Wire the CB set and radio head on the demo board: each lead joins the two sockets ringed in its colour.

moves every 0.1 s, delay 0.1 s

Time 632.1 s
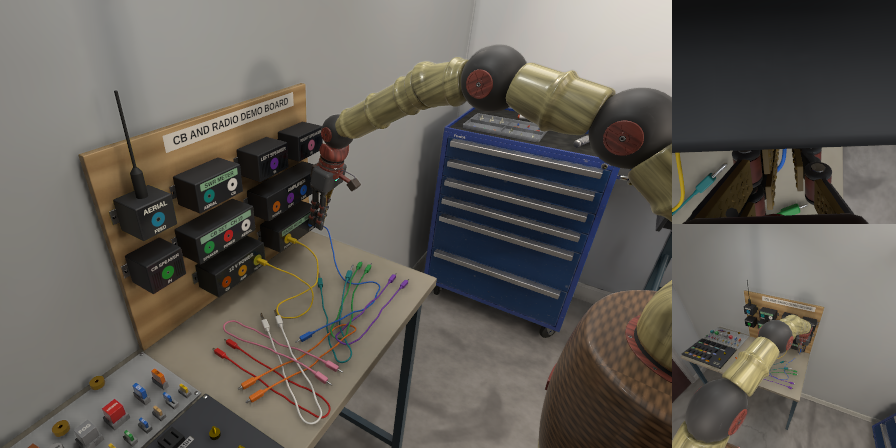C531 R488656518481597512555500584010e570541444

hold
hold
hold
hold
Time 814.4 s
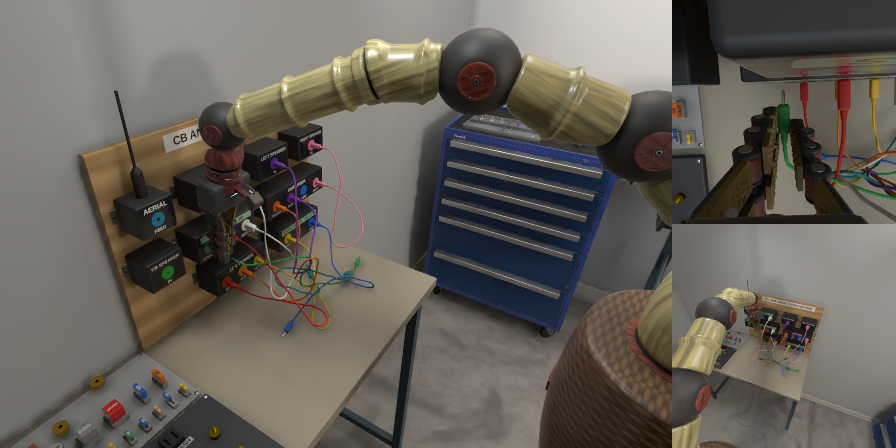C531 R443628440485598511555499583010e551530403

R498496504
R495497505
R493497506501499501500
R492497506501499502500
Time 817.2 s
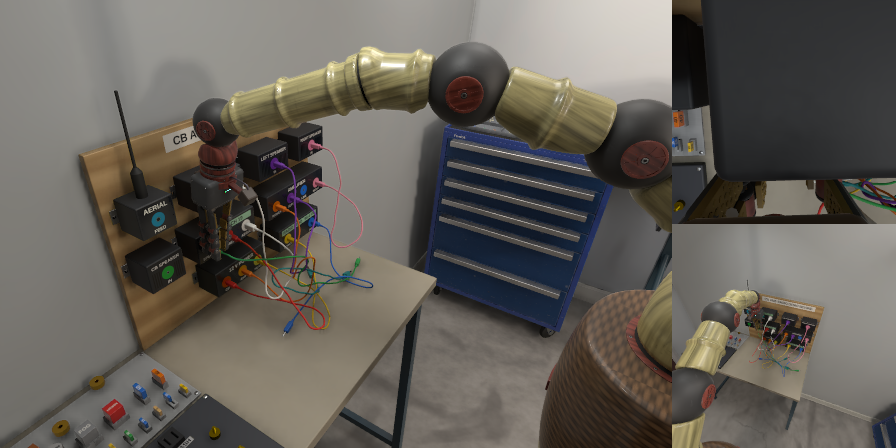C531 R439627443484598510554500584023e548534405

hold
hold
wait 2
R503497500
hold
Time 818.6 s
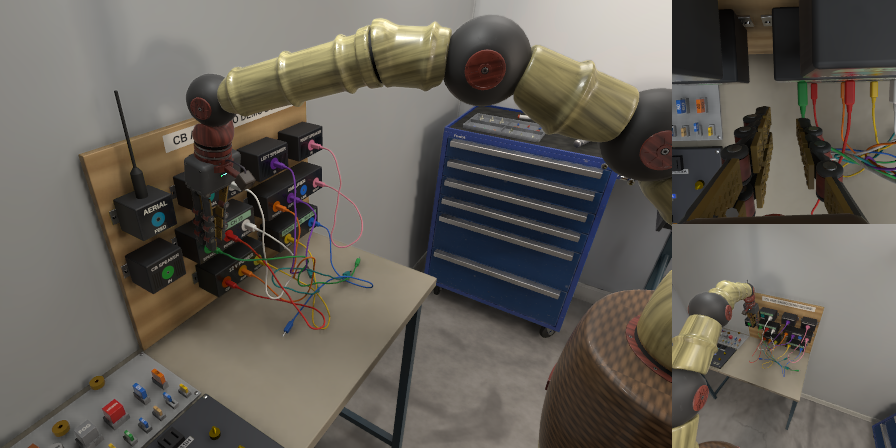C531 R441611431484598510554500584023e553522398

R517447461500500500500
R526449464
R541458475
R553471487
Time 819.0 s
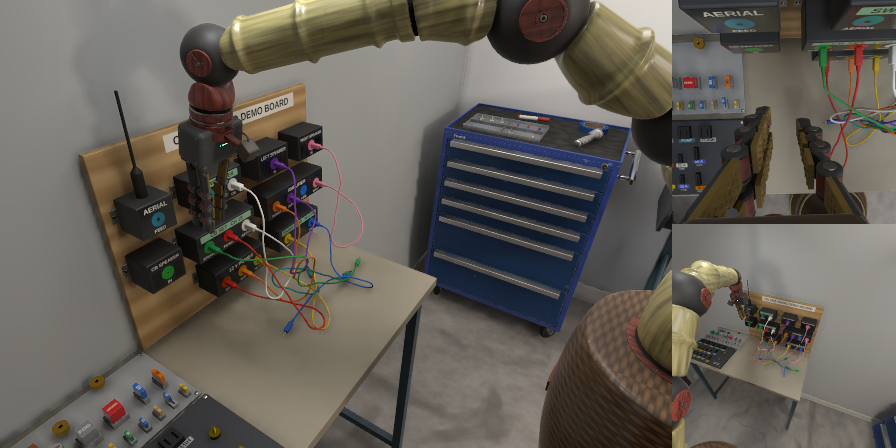C531 R450591417483598511554500584023e565506390

R560493505499498499500
R560512520499495499500
R555529531499491499500
R547534534499487499500
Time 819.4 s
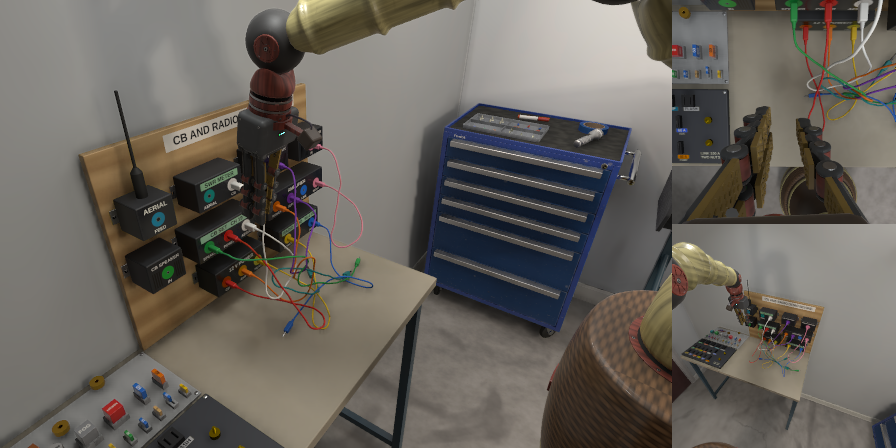C531 R473594423482598509548501588023e582493391

R542538535500483499500e510497518
R539540535500482500500
R537542536500482500500
R535544537500482500500
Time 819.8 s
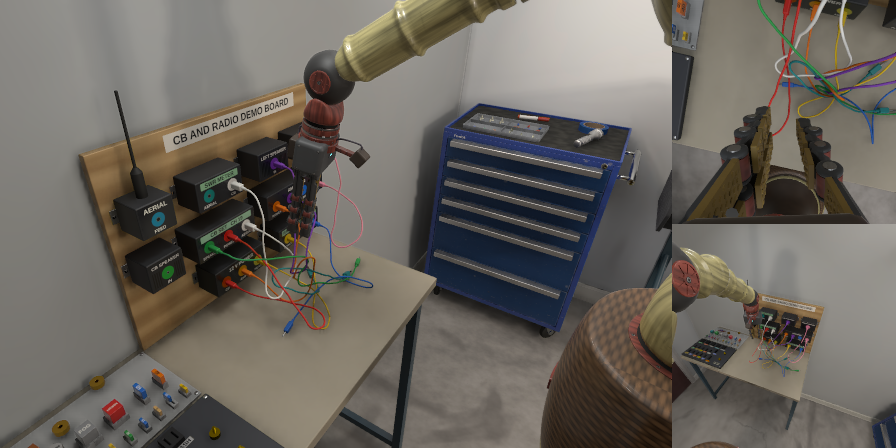C531 R489611437481598504525501597023e587492398

R532545538500481501500
R529547538501481501500
R527548537501481502500
R525549536501482502500
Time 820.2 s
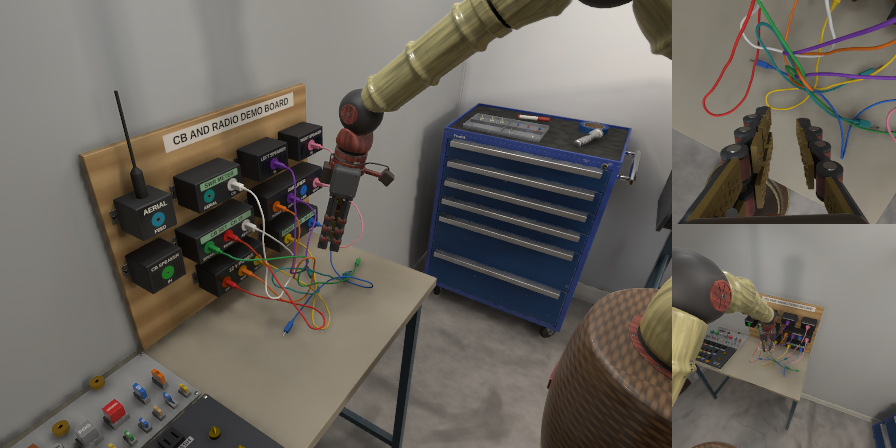C531 R500631453479598498499501600023e586499410

R523550536501483502500
R520550536501486502500
R516547532501490502500
R513543528501495501500
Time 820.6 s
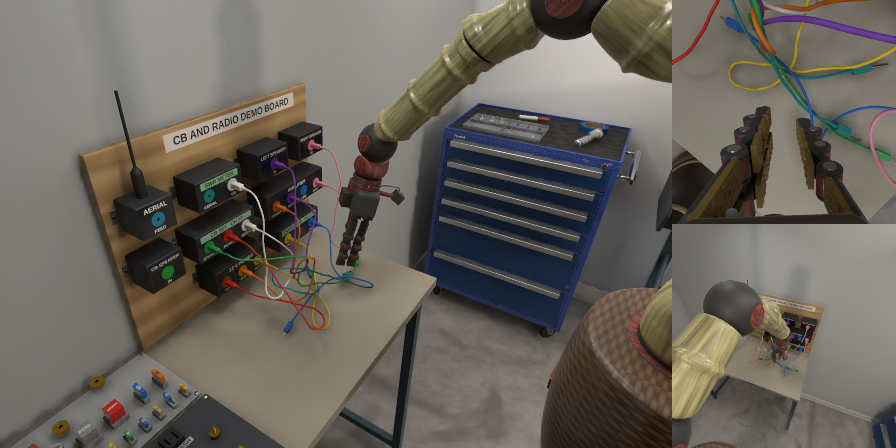C531 R508652467477597494479501598023e583512424

R509534520
R505525513
R502512506
hold
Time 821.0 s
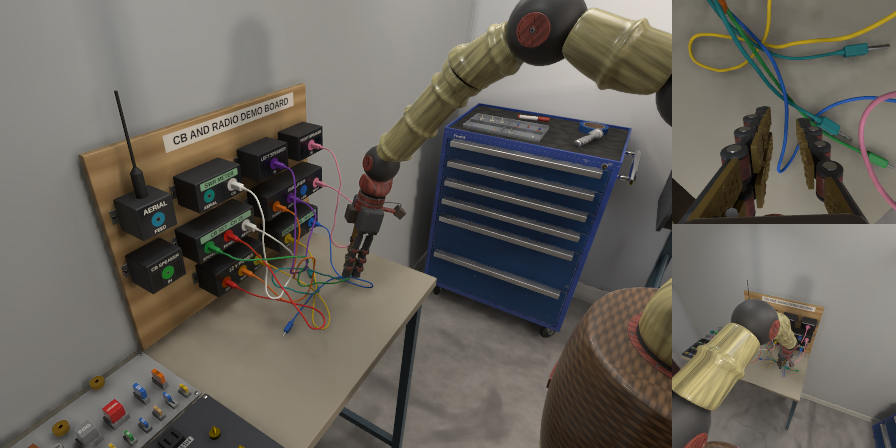C531 R510664474477597494477501597023e581520430

hold
hold
hold
hold
R500499500
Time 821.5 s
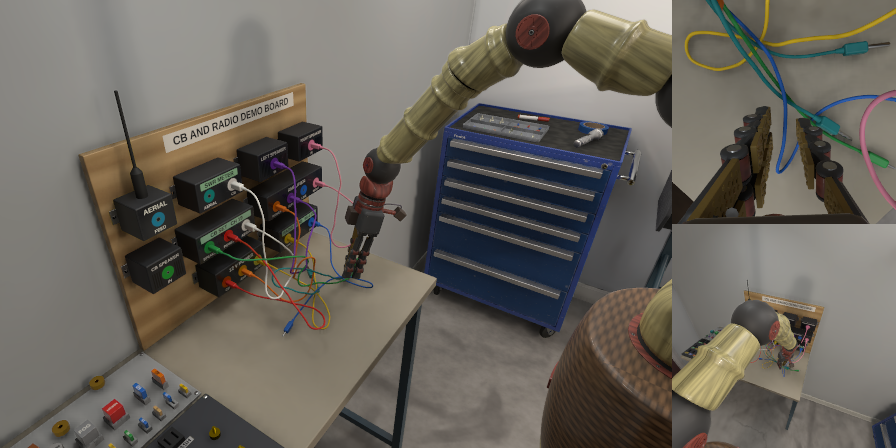C531 R510664474477597495478500597023e581520430

hold
hold
hold
R500500500
R500503500
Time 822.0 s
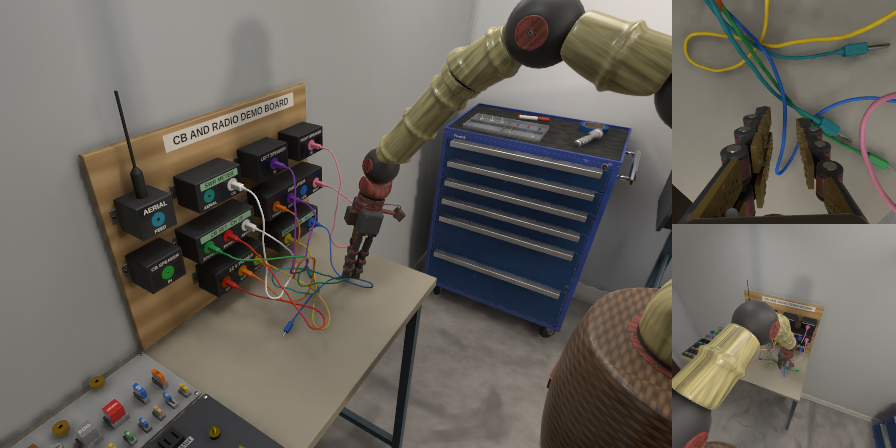C531 R510664474477597495478500597023e580520430

R499507499
R499509499
R499508499
R500506499
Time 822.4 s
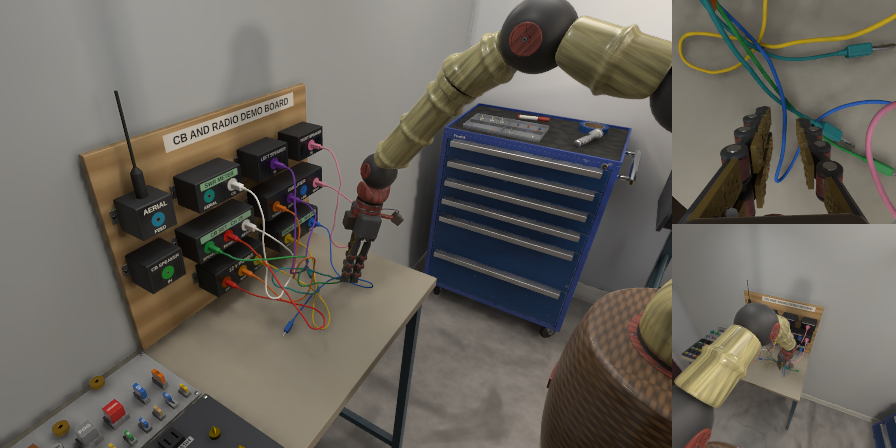C531 R509668474477597495478500597023e579523431

hold
hold
hold
hold
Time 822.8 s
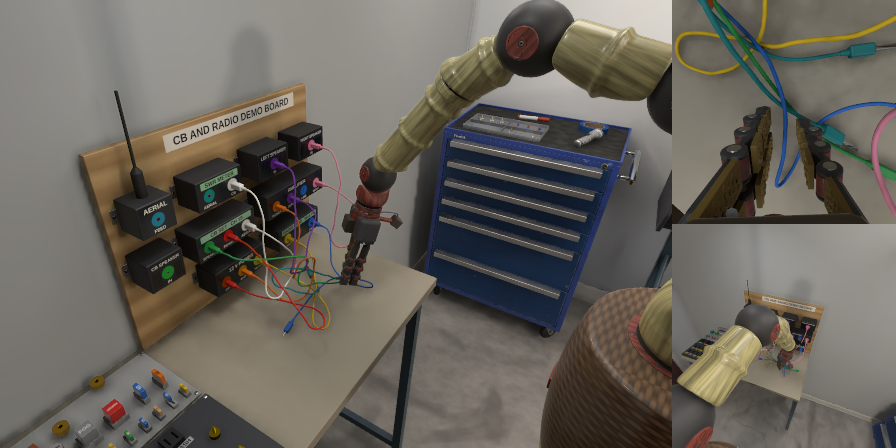C531 R508669473477597495478500597023e578523431

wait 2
R501499500500499501477
hold
R501498500500500500500
hold
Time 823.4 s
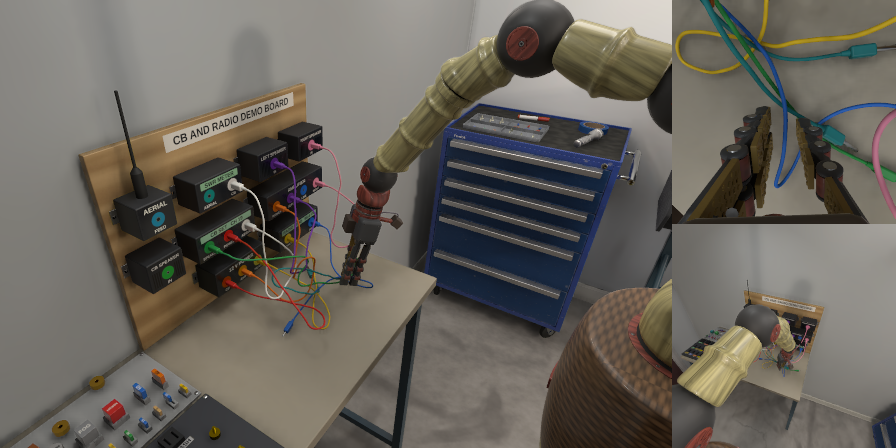C531 R508669473477597494477500597023e578523431

hold
hold
hold
hold
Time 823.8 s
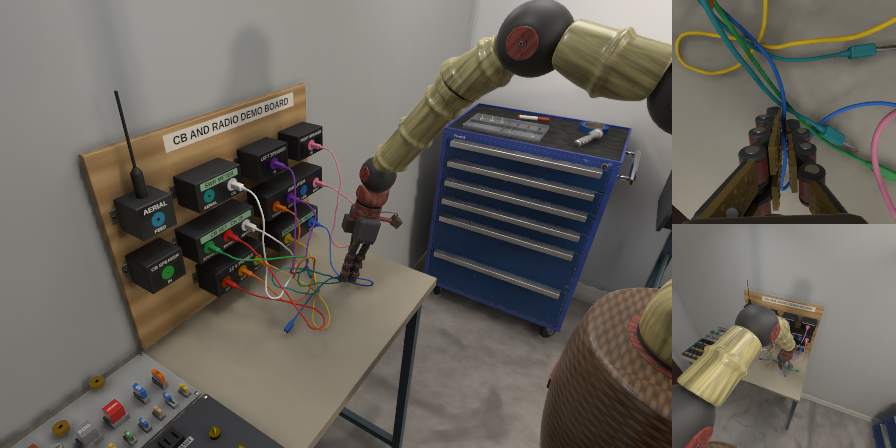C531 R508669473477597495477500597003e578523431

hold
hold
hold
hold
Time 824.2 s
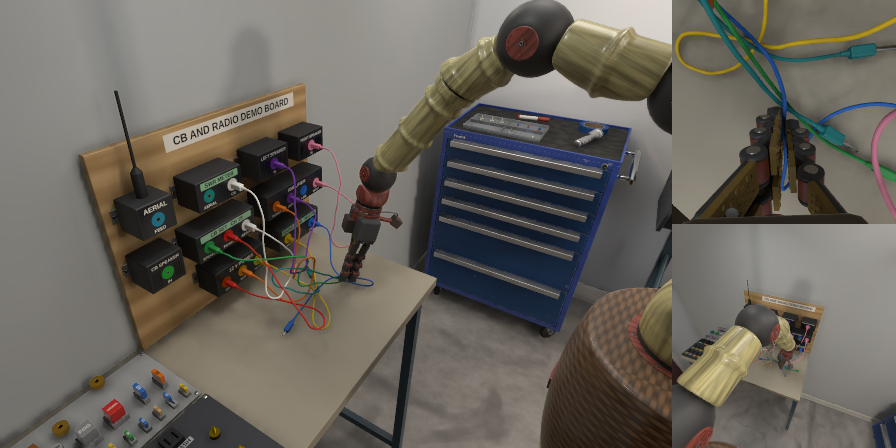C531 R508669473477597495477500597001e578523431

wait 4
R502498500
hold
hold
hold
R507497502
R513495504
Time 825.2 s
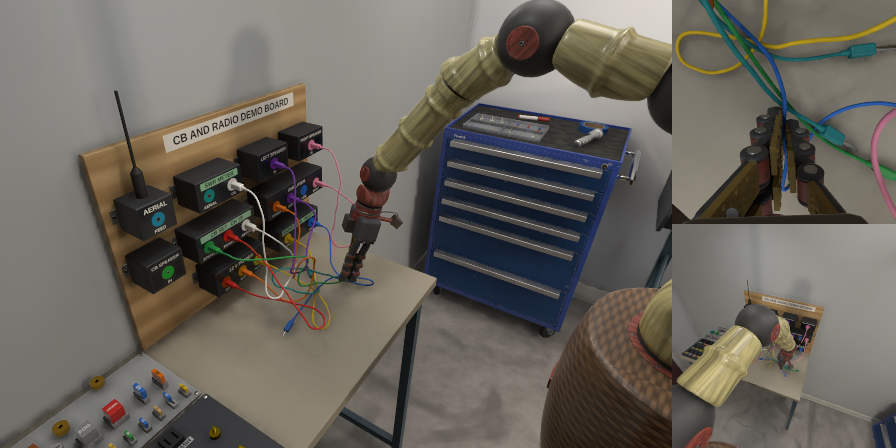C531 R509669473477597495477500597001e579523431

R520492507
R526490511
R529488516
R531490518
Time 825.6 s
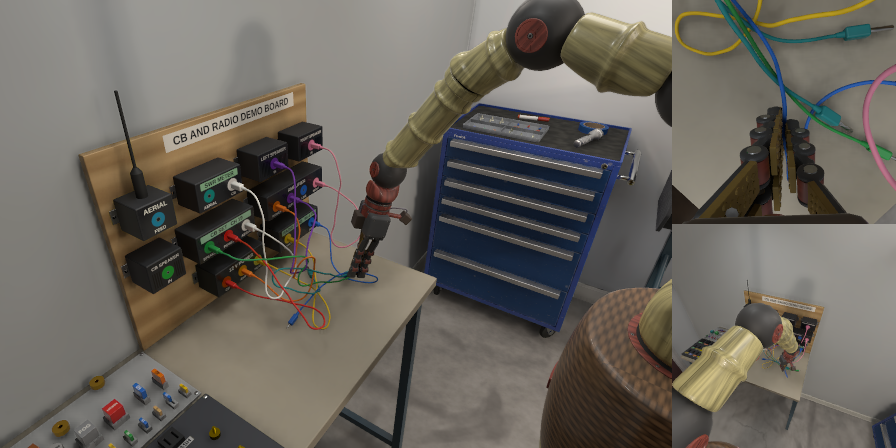C531 R517666477477597495477500597001e585519433

R532491520500498499500
R532493521501497498500
R531493522502494498500
R530495522502491497500
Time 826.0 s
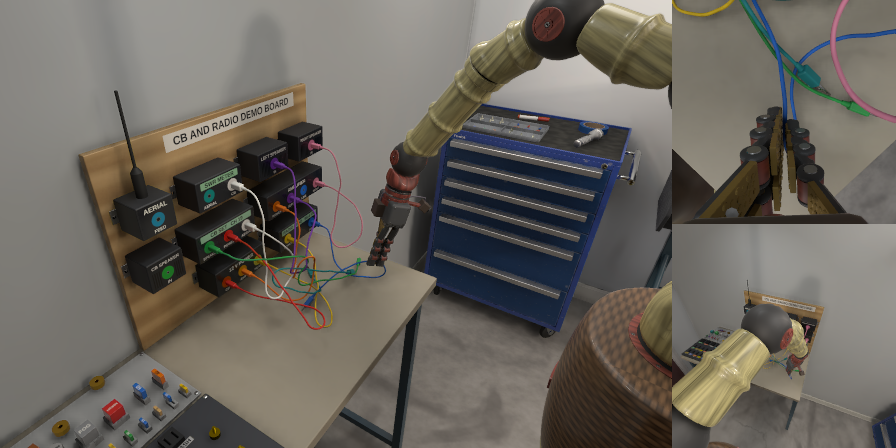C531 R529663485478597495474500597001e592517436

R530497522502489496500
R530498523502489496500
R529500523503488496500
R530501524503488496500
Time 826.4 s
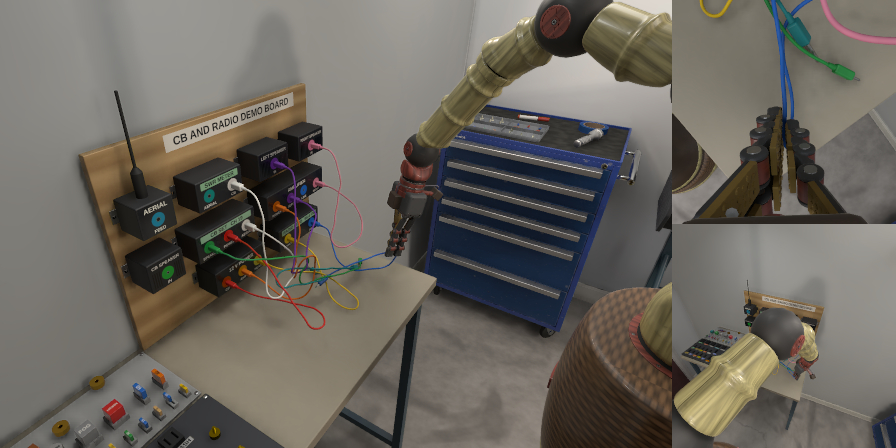C531 R541663495483598494460499592001e596518441

R530504522502488495500
R529506522502489496500
R528511520502490496500
R528514518502491497500
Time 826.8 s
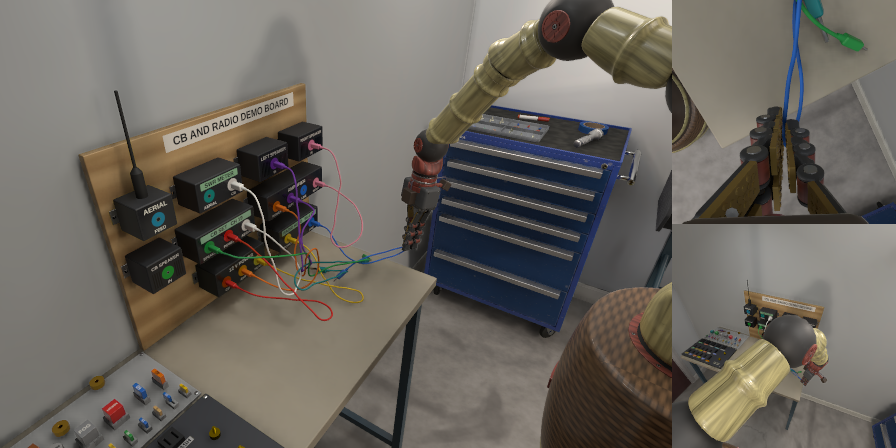C531 R553665505489599494445499583001e600521447

R525517514501493497500
R521518510
R514517505
R508512502
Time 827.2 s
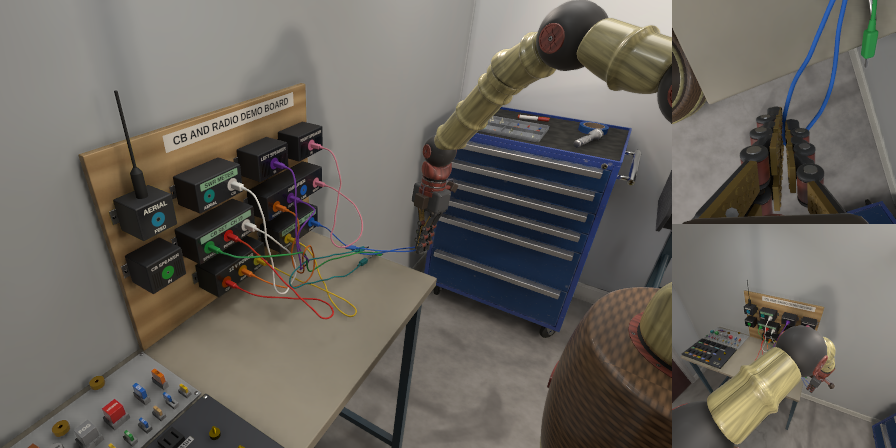C531 R563673511493600494438500579001e602527452

R504505499
hold
hold
hold
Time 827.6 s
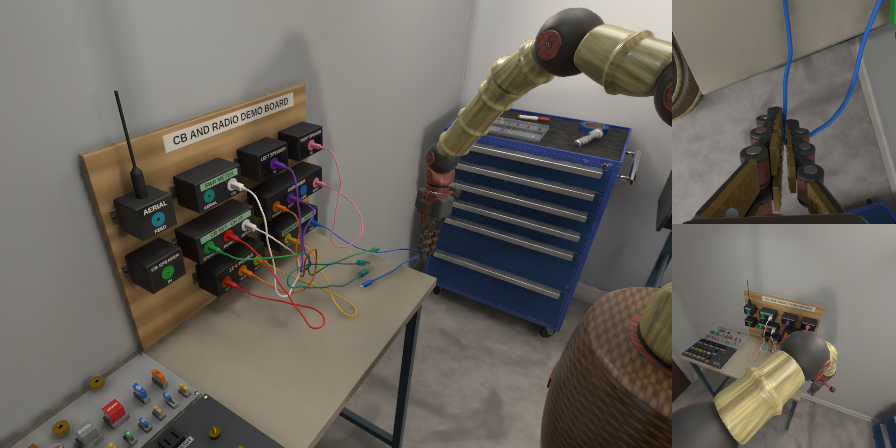C531 R564676511493600494438500579001e602528453

hold
R500499499
hold
R499499498
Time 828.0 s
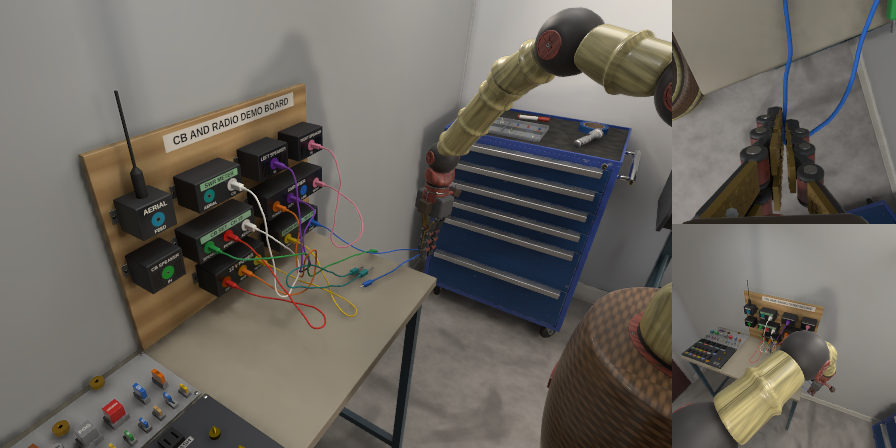C531 R564676511493600494438500579001e602528453

hold
hold
hold
R500498499500499500521
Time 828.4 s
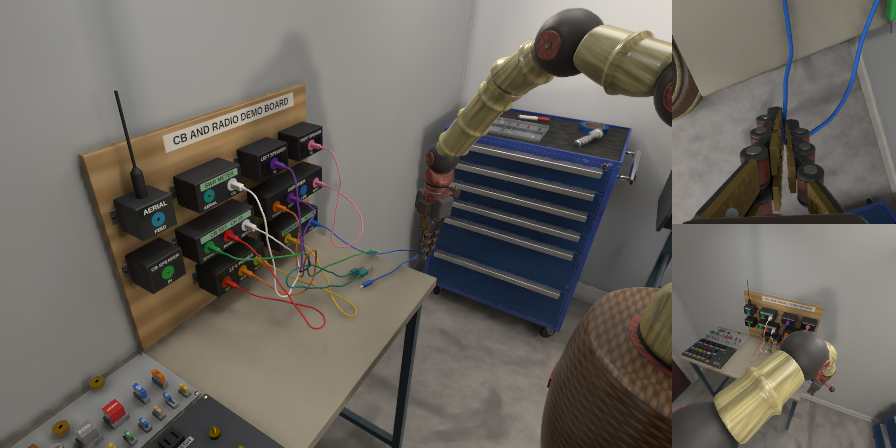C531 R564676511493600494438500579001e602528453

hold
hold
hold
hold
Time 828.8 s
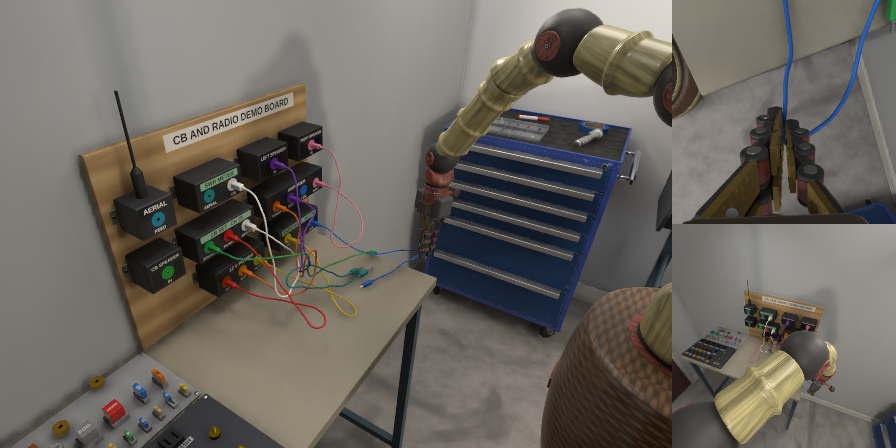C531 R564676511493600494438500578006e602528453

hold
hold
hold
hold
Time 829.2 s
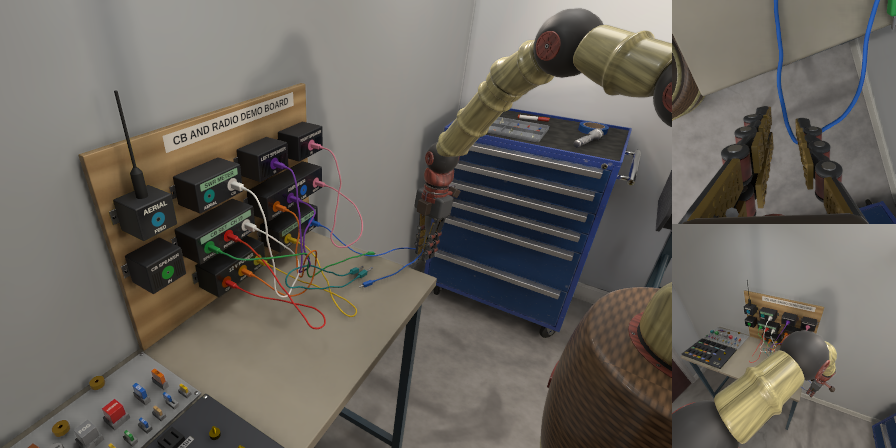C531 R564676511493600494438500578022e602528453

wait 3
R501498498
R501497498
hold
hold
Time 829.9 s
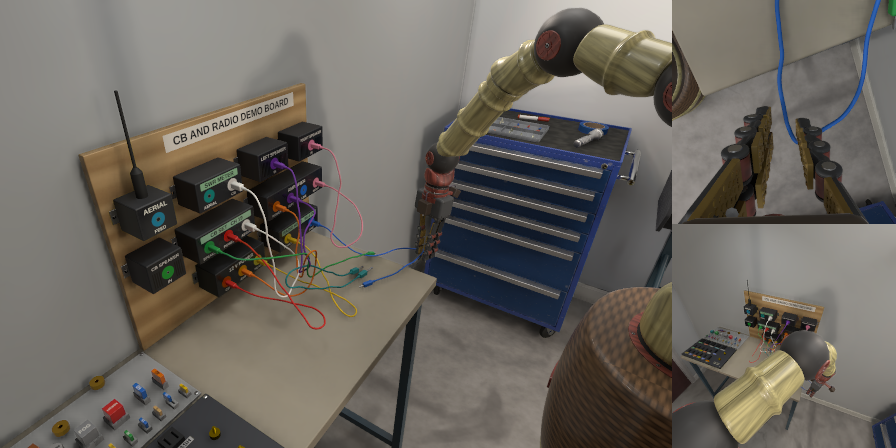C531 R564676511493600494438500578022e602528453

hold
R499491494
R498482489
R499468482501501500500
R502459478500505500500
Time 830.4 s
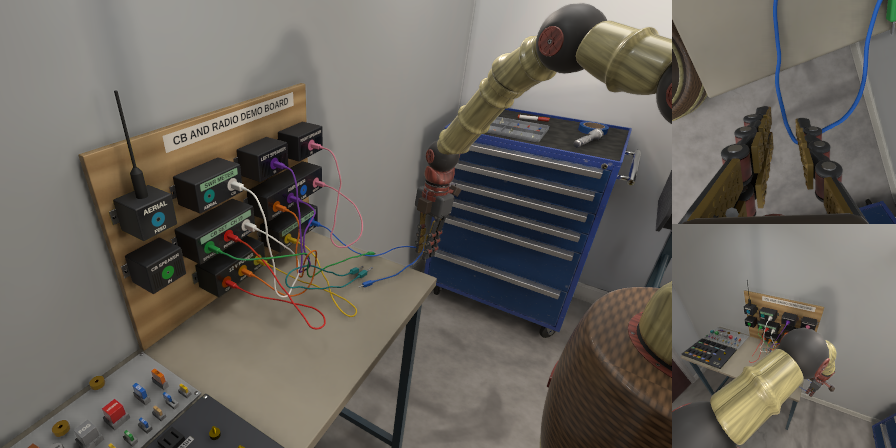C531 R563671508493600495438500578022e603522449

R503455479499520500500
R504459482498537499500
R503465486498547499500
R500471490498551500500
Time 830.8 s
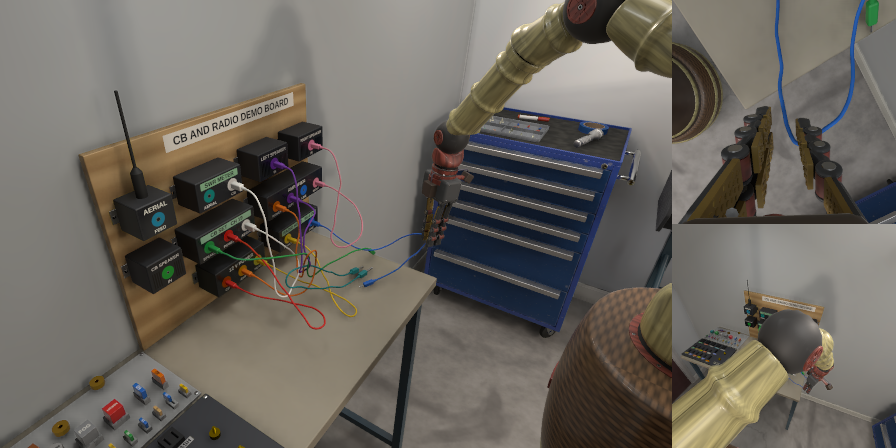C531 R565655500492600497469501595022e607509438

R495479495497552501500
R490486499497552501500
R486499504496551501500
R483510507496551502500
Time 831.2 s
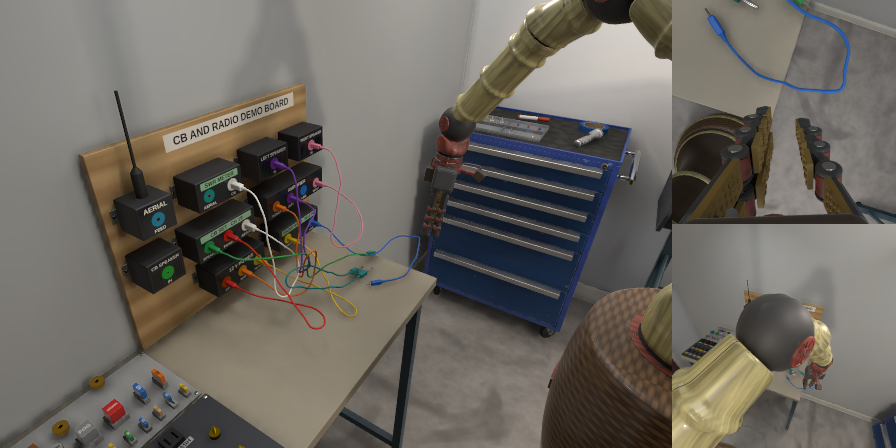C531 R562647499490599500540504592022e607505435

R483517507496551502500
R483517507497551503500
R483515507497551504500
R482515505496551504500
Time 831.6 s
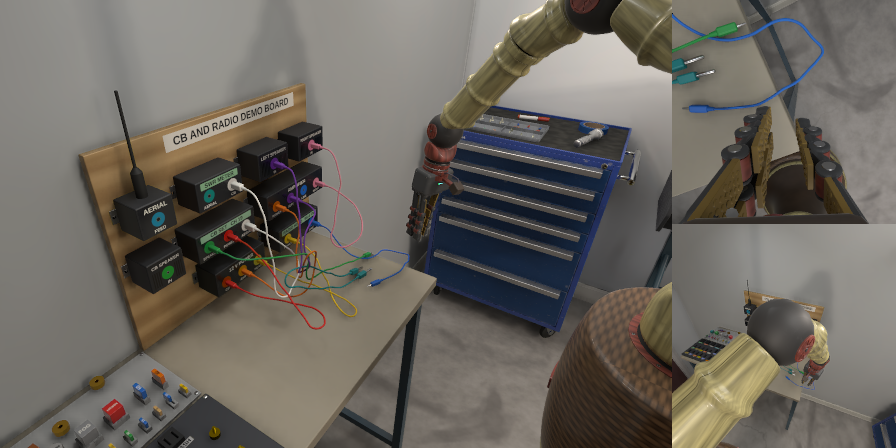C531 R554655503488599503590510542022e602511439

R481514505496551504500
R480514506496551505500
R478513507496550506500
R475514508496547506500
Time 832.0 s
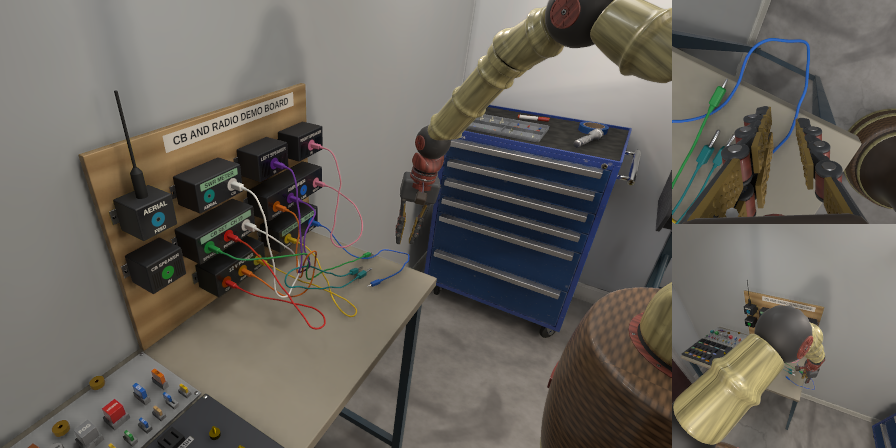C531 R546661506486599507594516471022e597516442

R469514511497535504500
R464514514498522503500
R468511512499510502500
R477507509
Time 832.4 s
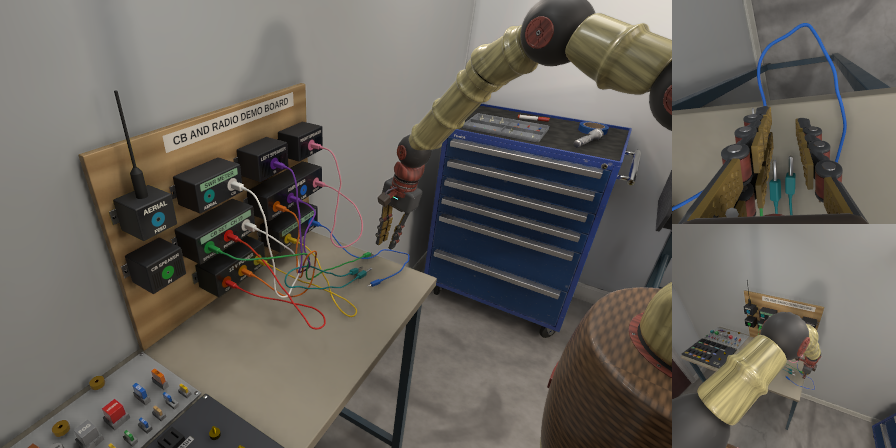C531 R533668511484598509572518433022e589526446

R489501504
hold
hold
hold
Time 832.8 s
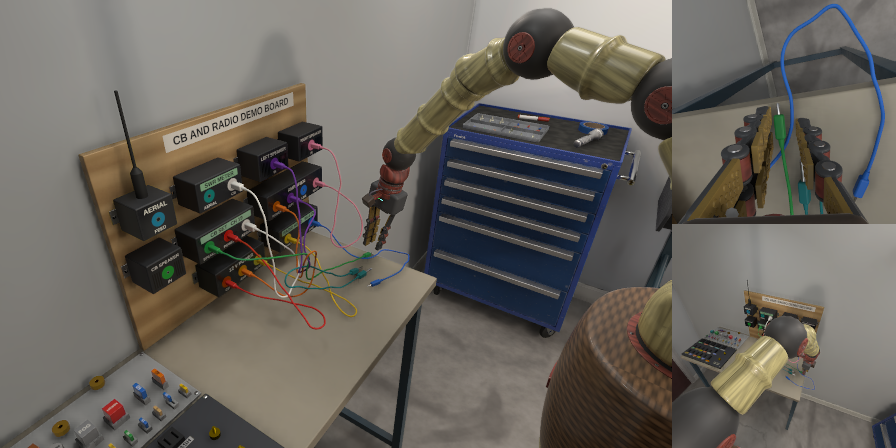C531 R528669513484598509572518433022e587527446

hold
hold
R500499500
R501499500
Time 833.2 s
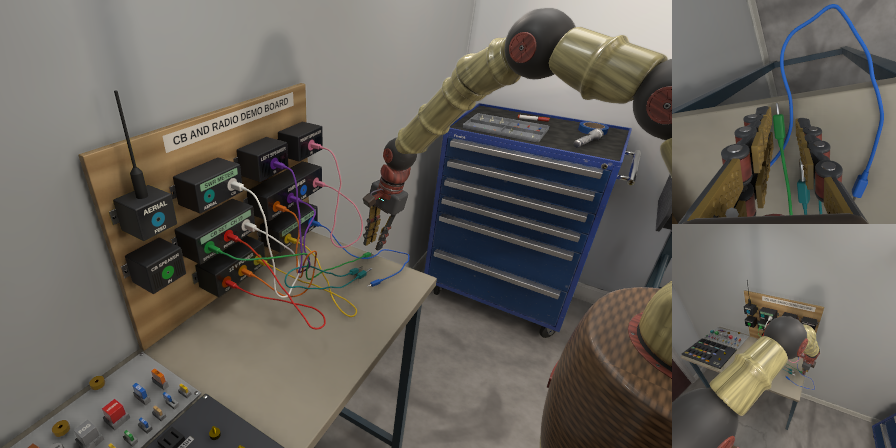C531 R528669513484598509572518433022e587528446

R501499500
hold
hold
R498498499500500499496
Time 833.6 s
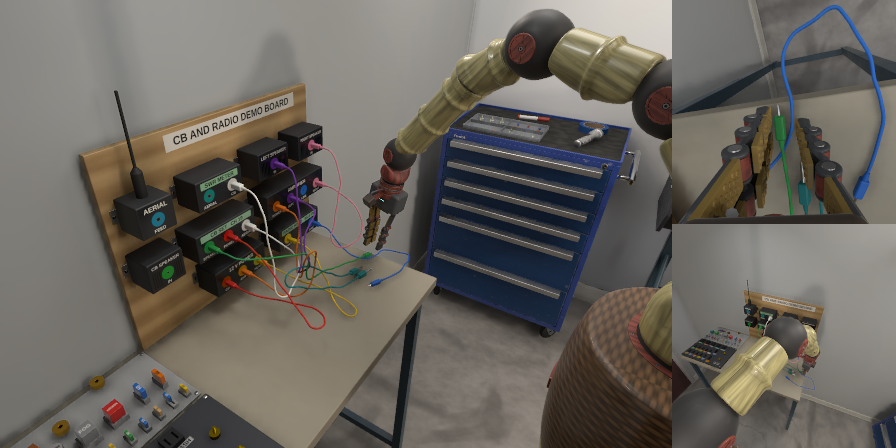C531 R528669513484598509572518433022e587528447

R495499499499498498500
R492501499497495495500
R490503499496493493500
R490506498496493492500
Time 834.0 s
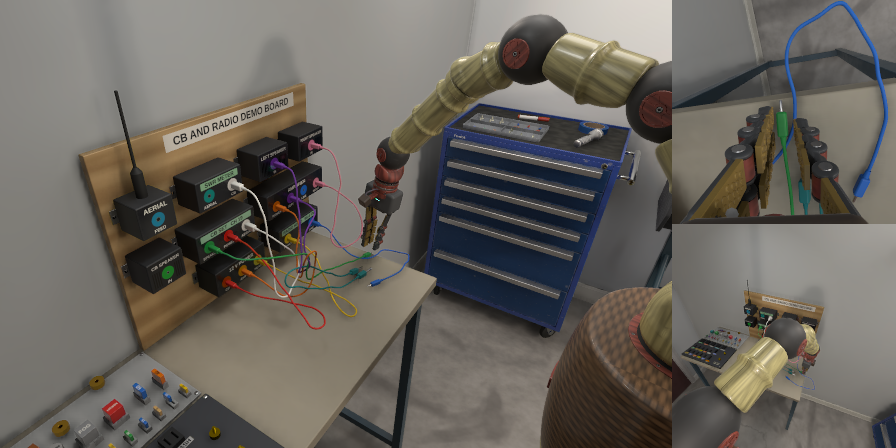C531 R525670513489599505576511437018e584532448

R492509496497495494500
R494510494498497497500
R496510495
R498508496
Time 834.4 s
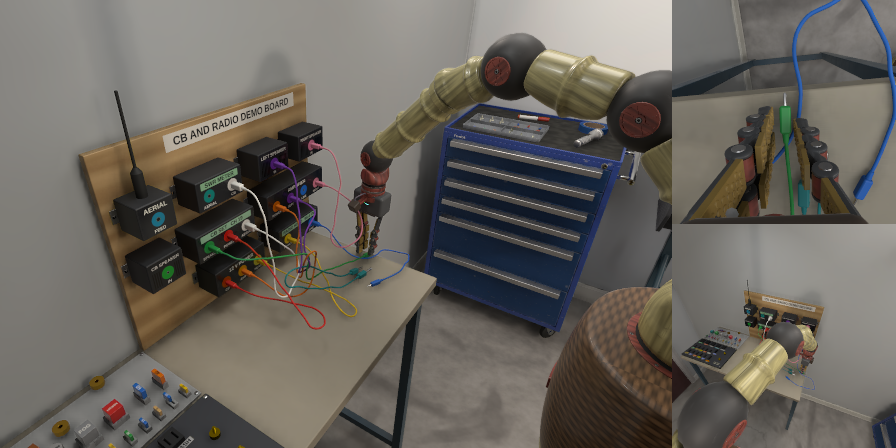C531 R522675512495600501580505440018e579538449

R499506497500500500500
hold
hold
hold
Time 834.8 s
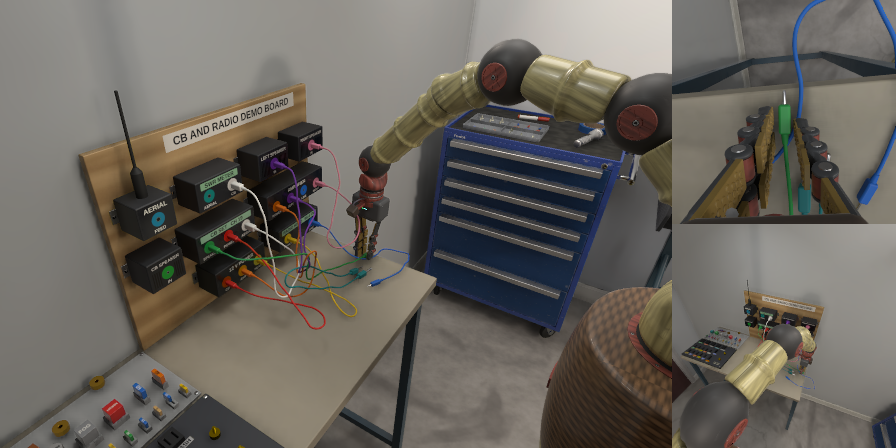C531 R522677511495600501580504440018e579540449

hold
hold
hold
R501498499
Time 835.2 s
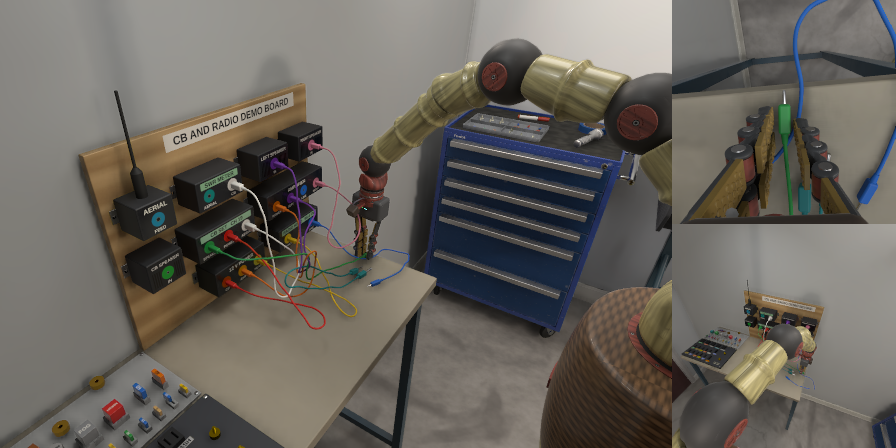C531 R522677511495600501580504440018e579540449

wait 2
R502498499500500500481
hold
R501498499
hold
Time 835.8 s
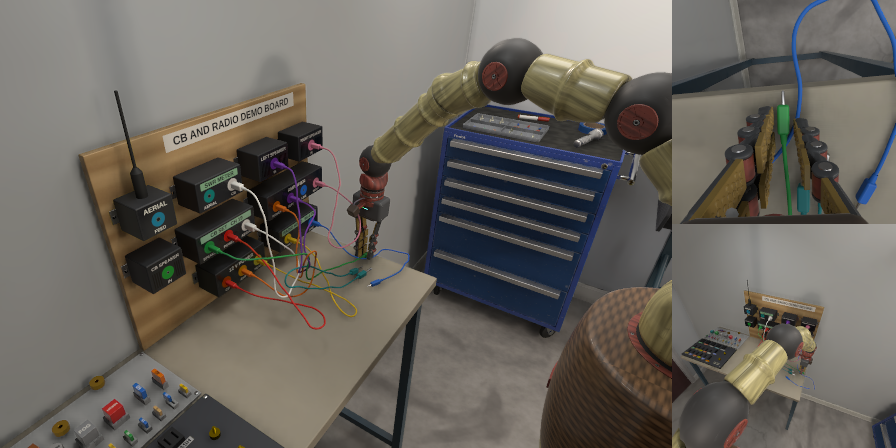C531 R522677511495600501580504440018e579539449

hold
hold
hold
hold
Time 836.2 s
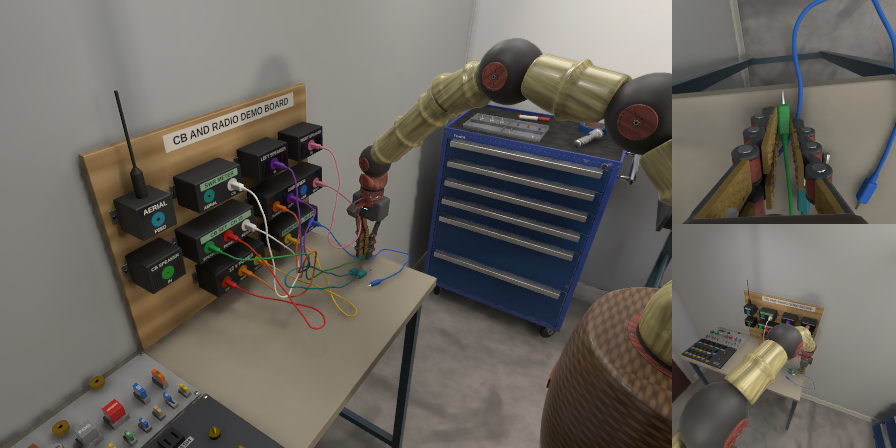C531 R522677511495600501580504440011e579539449

hold
hold
hold
hold
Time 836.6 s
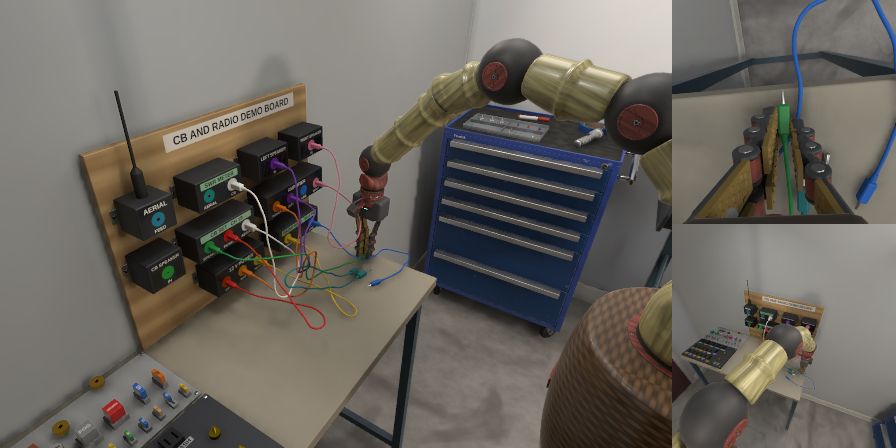C531 R522677511495600501580504440010e579539449

R507493497
R513488494
R521481490
R527478486
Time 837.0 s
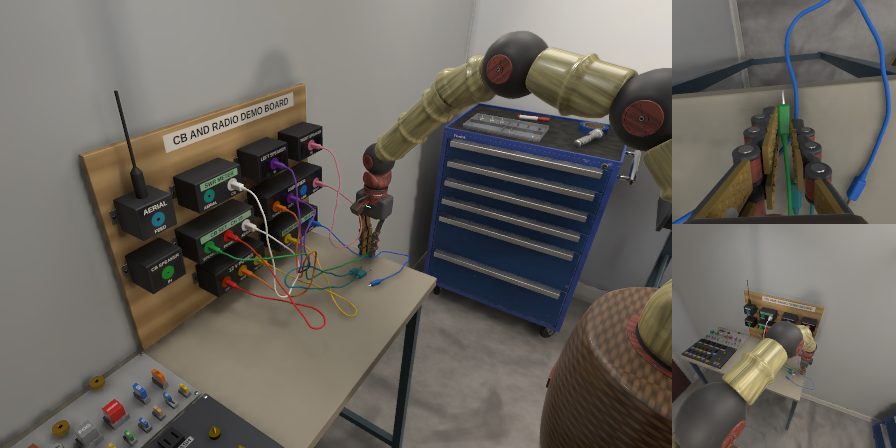C531 R526673509495600501580505440010e582534447

R532471481
R534466474
R528461465
R521460458
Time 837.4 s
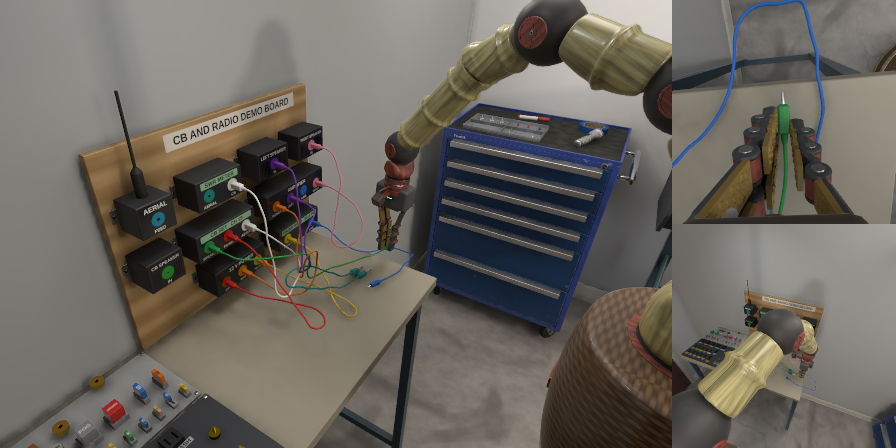C531 R538662501494600502580506440010e588522442

R513460454
R510461452
R507461451
R505461451
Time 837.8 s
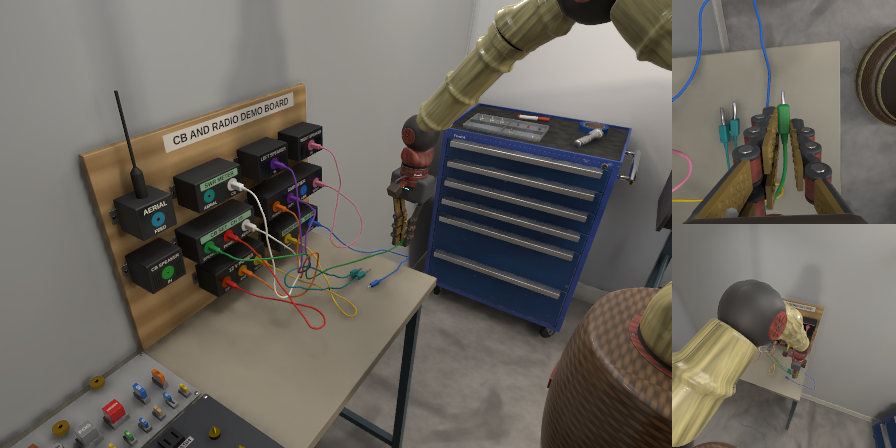C531 R544645480495600502580506440010e598501424

R498462452
R489463453
R478465455499498500500
R471466457500495500500
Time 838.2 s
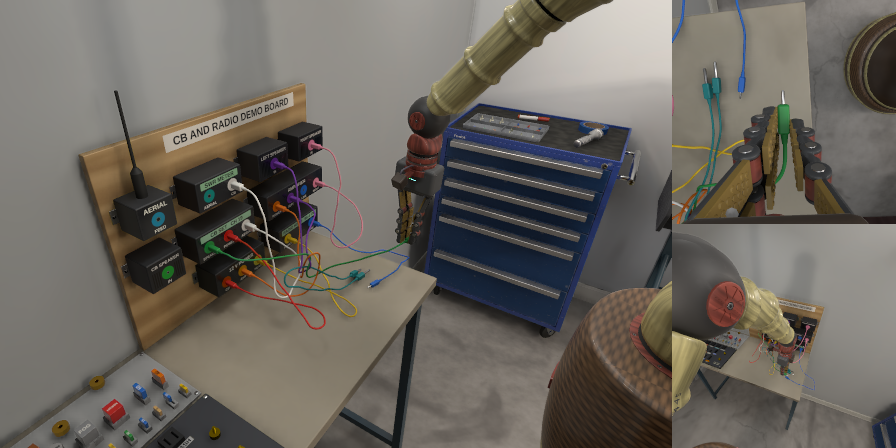C531 R540630461495600502581505441010e602490409

R467467458501489501500
R466467459502483502500
R466468459503477503500
R466469460504473503500
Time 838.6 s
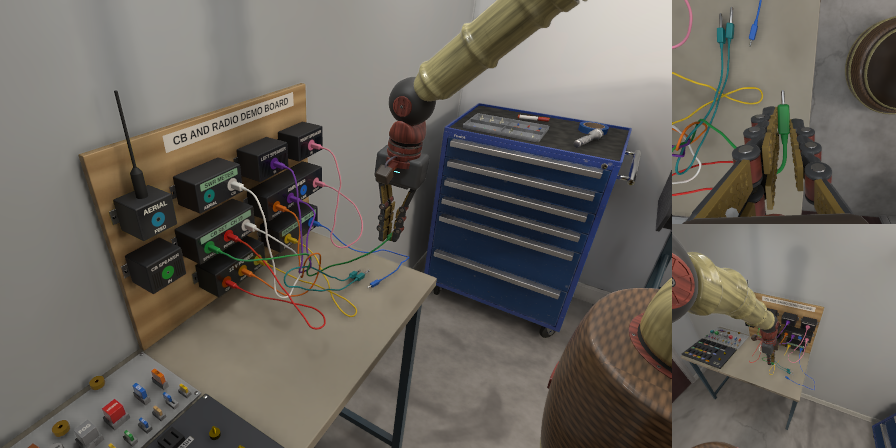C531 R528620446493600504589508456010e603486400

R463472462505471503500
R460477463505471503500
R455486466506471503500
R451494469506472502500
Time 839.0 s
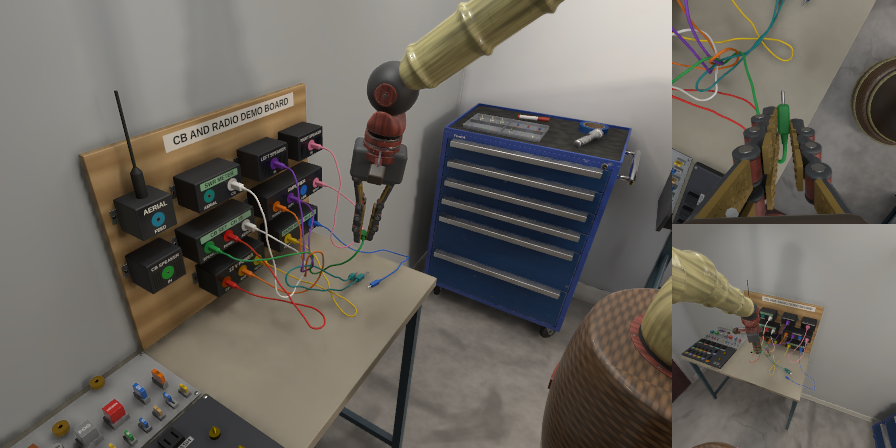C531 R510609429487599509599513500010e602484390

R449499471507472502500
R448502472507472502500
R450502472508472502500
R450502472508473502500
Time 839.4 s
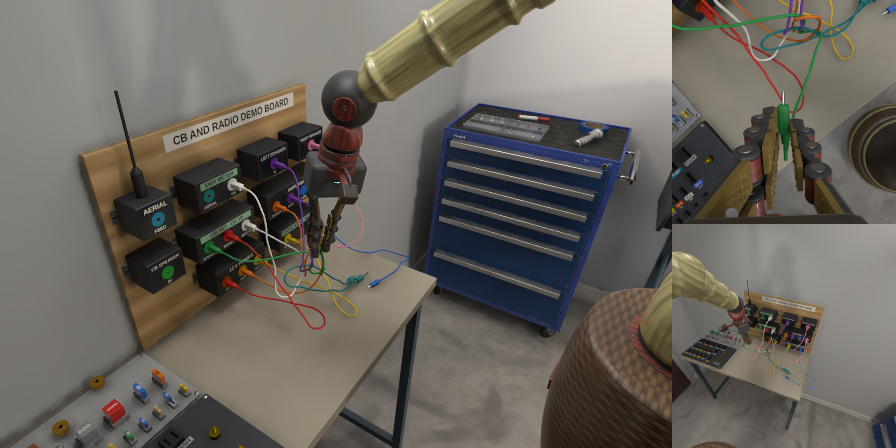C531 R488610417482597513591512540010e590489387

R449502472508473502500
R449504473509473501500
R448507477509474501500
R447511482508477501500
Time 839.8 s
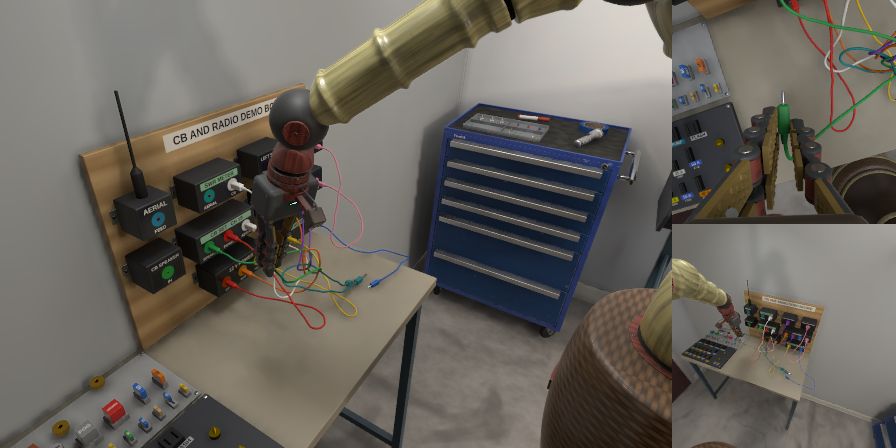C531 R470612407476596517573506568010e580494384

R448519494506482501500
R450526505504488501500
R453528516502494501500
R455523522
